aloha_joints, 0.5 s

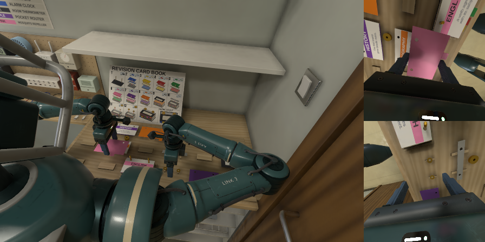R joints 84 67 -88 131 -94 89 -24, 338 -246 91, 0 0 -100, 100 -3 0, 88. L joints 80 20 -81 106 -98 98 -7, 393 26 104, 0 0 -100, -100 2 0, 75. Torso joints 346. Base. Camera -96 -286 700, 76 3 -65, 9 -99 6
[1.395, 0.357, -1.406, 1.852, -1.705, 1.716, -0.124, 0.68, 1.460, 1.172, -1.530, 2.285, -1.640, 1.549, -0.427, 0.80, 0.346, 0.000, 0.000, 0.000]

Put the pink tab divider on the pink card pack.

[1.381, 0.087, -1.455, 1.755, -1.742, 1.700, 0.051, 0.63, 1.365, 1.510, -1.534, 2.156, -1.672, 1.441, -0.886, 0.80, 0.345, 0.000, 0.000, 0.000]
